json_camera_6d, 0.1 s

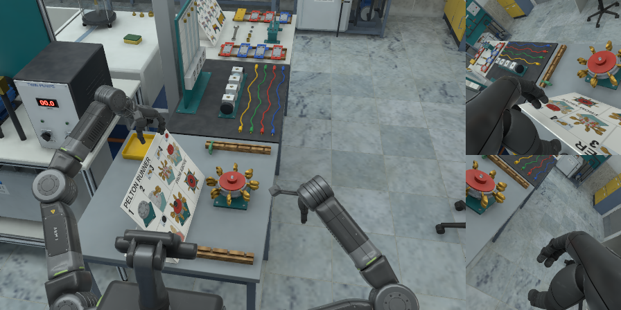R 211 170 1240, 2 75 67, 17 -66 73, 43, tips 15 18 125, 23 75 126, 7 76 126, -10 40 66, -21 39 59. L -275 -67 1409, 2 75 66, -69 49 -54, 58, tips 15 -11 124, 24 -83 126, 7 -83 126, -10 -40 66, -22 -39 59. Base. Camera 1210, -2 -75 -66
{"right": {"position": [0.211, 0.170, 1.240], "rotation": [-0.985, -0.097, 0.142, 0.170, -0.658, 0.733], "gripper": 0.043, "thumb": [0.015, 0.018, 0.125], "index": [0.023, 0.075, 0.126], "middle": [0.007, 0.076, 0.126], "ring": [-0.010, 0.040, 0.066], "little": [-0.021, 0.039, 0.059]}, "left": {"position": [-0.275, -0.067, 1.409], "rotation": [0.728, 0.444, -0.523, -0.686, 0.493, -0.535], "gripper": 0.058, "thumb": [0.015, -0.011, 0.124], "index": [0.024, -0.083, 0.126], "middle": [0.007, -0.083, 0.126], "ring": [-0.010, -0.040, 0.066], "little": [-0.022, -0.039, 0.059]}, "base": [0.000, 0.000, 0.000]}

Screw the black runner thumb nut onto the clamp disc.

{"right": {"position": [0.211, 0.170, 1.239], "rotation": [-0.985, -0.098, 0.141, 0.170, -0.659, 0.733], "gripper": 0.043, "thumb": [0.015, 0.018, 0.125], "index": [0.023, 0.075, 0.126], "middle": [0.007, 0.076, 0.126], "ring": [-0.010, 0.040, 0.066], "little": [-0.021, 0.039, 0.059]}, "left": {"position": [-0.275, -0.067, 1.409], "rotation": [0.728, 0.445, -0.522, -0.686, 0.493, -0.535], "gripper": 0.058, "thumb": [0.015, -0.011, 0.124], "index": [0.024, -0.083, 0.126], "middle": [0.007, -0.082, 0.126], "ring": [-0.010, -0.040, 0.066], "little": [-0.022, -0.039, 0.060]}, "base": [-0.001, 0.050, -0.001]}
